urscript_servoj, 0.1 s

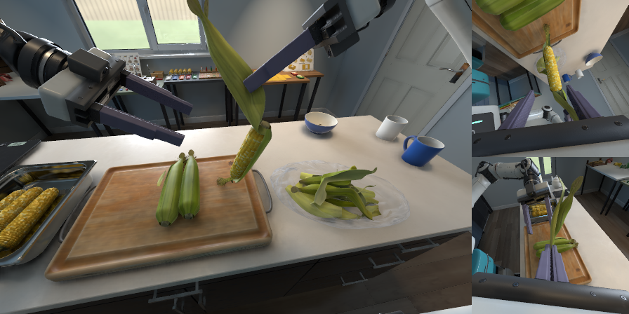R joints 97 54 -58 99 124 -79 -8, 452 -111 359, 17 77 -62, 92 -35 -19, 2. L joints 117 47 -104 96 -22 58 105, 448 27 297, -8 -86 -51, 96 -21 21, 76. Torso joints 390. Base. Head -12 41. Camera 153 -18 452, 74 -16 -66, -21 -98 0
servoj([1.7002, 0.9394, -1.0051, 1.7337, 2.1575, -1.3760, -0.1319]) # right
rq_move(250) # right
servoj([2.0497, 0.8216, -1.8146, 1.6751, -0.3841, 1.0071, 1.8330]) # left
rq_move(103) # left
set_torso([0.390])
set_base([0.000, 0.000, 0.0000])
set_head([-0.2077, 0.7164])

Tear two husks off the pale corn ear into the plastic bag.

servoj([1.7068, 0.8870, -0.9551, 1.6150, 2.2072, -1.4576, -0.3114]) # right
rq_move(255) # right
servoj([2.0284, 0.8287, -1.8150, 1.7471, -0.3466, 0.8528, 1.9200]) # left
set_base([0.000, 0.000, -0.0002])
set_head([-0.2095, 0.7155])
